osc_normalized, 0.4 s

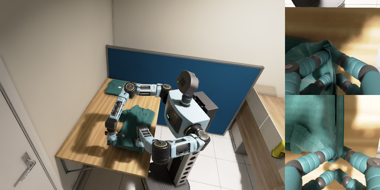R 521 -110 136, -2 -2 -100, 49 87 -3, 1, tips 18 -4 129, 19 13 132, -19 8 130, -19 -4 127. L 335 -4 136, -1 -2 -100, 49 87 -3, 0, tips 19 4 132, 19 -11 132, -19 -7 132, -19 9 131. Base. Camera 648 689 1259, -30 -72 -62, -94 32 8

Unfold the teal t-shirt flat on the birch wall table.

[0.076, 0.157, -0.232, -0.035, 0.015, -0.001, 1.00, 0.000, 0.000, 0.000, 0.000, 0.000, 0.000, 0.000, 0.000, 0.000, 0.000, 0.000, 0.000, 0.072, 0.156, -0.233, -0.036, 0.023, -0.002, 1.00, 0.000, 0.000, 0.000, 0.000, 0.000, 0.000, 0.000, 0.000, 0.000, 0.000, 0.000, 0.000, 0.000, 0.000, 0.000]
